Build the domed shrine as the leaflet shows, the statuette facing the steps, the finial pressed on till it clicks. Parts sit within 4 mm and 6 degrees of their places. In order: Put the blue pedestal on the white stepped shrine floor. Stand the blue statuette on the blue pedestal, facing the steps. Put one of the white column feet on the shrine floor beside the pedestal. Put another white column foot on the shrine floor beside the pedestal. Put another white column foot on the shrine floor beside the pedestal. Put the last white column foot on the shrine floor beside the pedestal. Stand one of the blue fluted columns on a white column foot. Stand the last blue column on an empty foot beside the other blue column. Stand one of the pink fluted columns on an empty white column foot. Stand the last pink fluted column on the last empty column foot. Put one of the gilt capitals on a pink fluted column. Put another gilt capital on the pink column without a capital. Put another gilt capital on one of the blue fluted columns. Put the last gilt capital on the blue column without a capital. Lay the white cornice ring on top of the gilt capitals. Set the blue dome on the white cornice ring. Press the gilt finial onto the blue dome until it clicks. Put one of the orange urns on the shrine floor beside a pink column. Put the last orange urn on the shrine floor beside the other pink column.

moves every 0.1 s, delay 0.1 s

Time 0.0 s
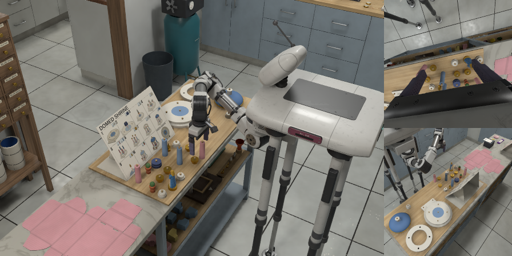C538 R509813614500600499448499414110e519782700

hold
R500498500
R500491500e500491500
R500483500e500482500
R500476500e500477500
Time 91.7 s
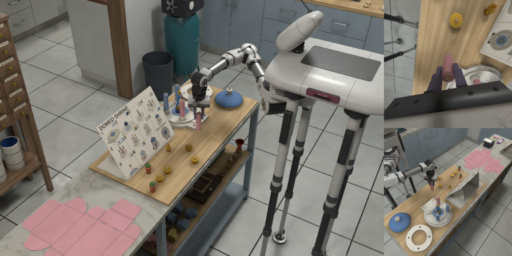C538 R508836703500600500400500501026e574775763

R492484564
R492484564
R492485564
R493487563
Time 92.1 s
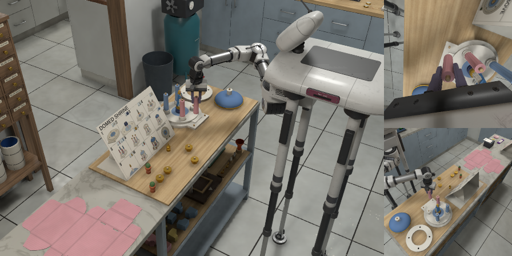C538 R505829730500600500400500501026e587776766

R493490558
R494495549
R496504532
R498511515
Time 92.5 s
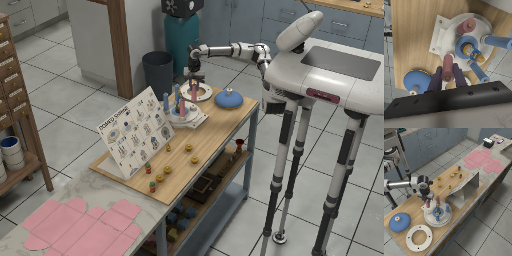C538 R502826753500600500400500501026e591777767

R498509504
hold
hold
R500500499
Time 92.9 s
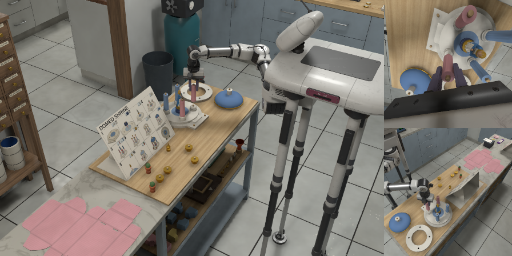C538 R502829755500600500400500501026e591778767

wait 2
R500510500
R500519500
R499520500
R499516500
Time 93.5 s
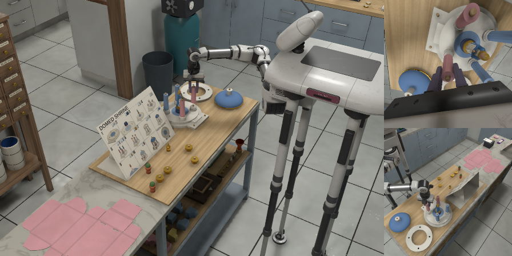C538 R502833755500600500400500501026e591780767

R500513499
R500510500
R500506500
hold
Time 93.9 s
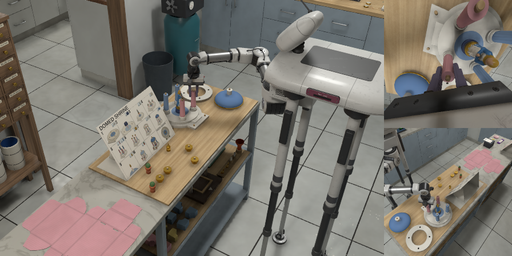C538 R502839755500600500400500501026e591783768

hold
R500502500499500500518
hold
hold
hold
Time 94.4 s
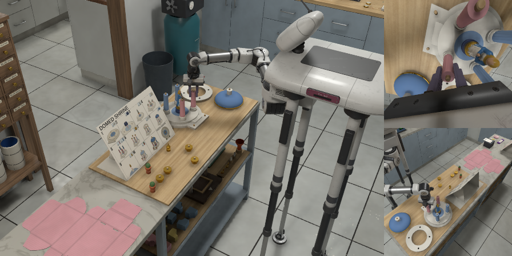C538 R502839755500600500400500501030e591783768

hold
hold
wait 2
R500484500
R501469498500500500512
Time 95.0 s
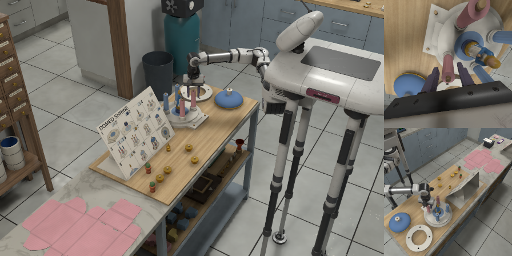C538 R502839755500600500400500501044e591784768

R501466489
R501475477
R500488460
R500499446
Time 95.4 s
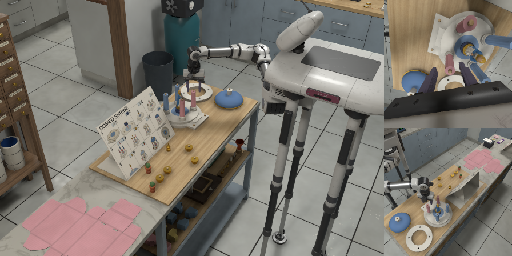C538 R502827750500600500400500501056e591777767

R501508439
R501511439
R501513440
R501513440
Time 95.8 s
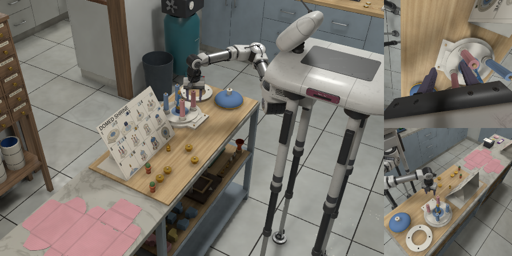C538 R502829726500600500400500501056e584775765

R501514440
R501513440
R501513440
R501513440
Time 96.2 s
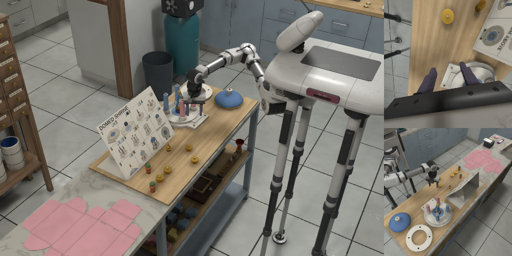C538 R503834700500600500400500501056e570774761

R501513440
R501514441e454504474
R500514441
R501515442
